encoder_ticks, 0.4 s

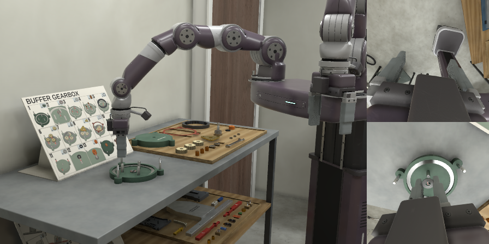R joints 8 74 2 59 0 45 12, 585 -264 81, -1 0 -100, -35 -94 0, 24. L joints 39 1 18 134 0 27 -39, 248 341 274, 0 0 -100, 0 -100 0, 94. Torso joints 862. Base. Camera 980 1118 483, -40 -89 -20, -91 41 1
2142,2891,2069,2725,2049,2558,2184,24,2494,2060,2248,3577,2048,2354,1601,94,862,0,0,2048

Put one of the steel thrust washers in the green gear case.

2142,2910,2071,2711,2049,2551,2184,0,2493,2060,2248,3577,2048,2354,1602,94,862,0,0,2048
